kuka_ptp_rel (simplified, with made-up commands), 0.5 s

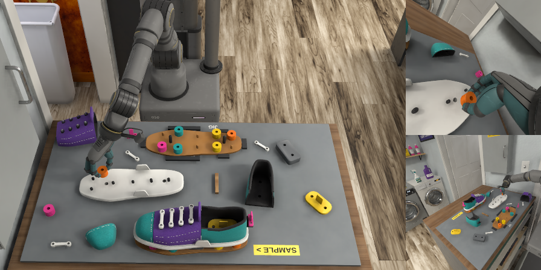R joints 1 19 -13 91 -27 43 54, 551 -153 936, 1 0 -100, 64 -77 1, 20, tips 12 22 104, 17 55 106, 4 55 105. Torso joints 442. Base. Camera 1359 125 1997, -67 0 -75, -1 100 1

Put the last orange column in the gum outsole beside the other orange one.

PTP_REL {A1 -13.37, A2 -11.38, A3 5.55, A4 13.34, A5 -8.71, A6 5.13, A7 15.13}
GRIP(4.8)
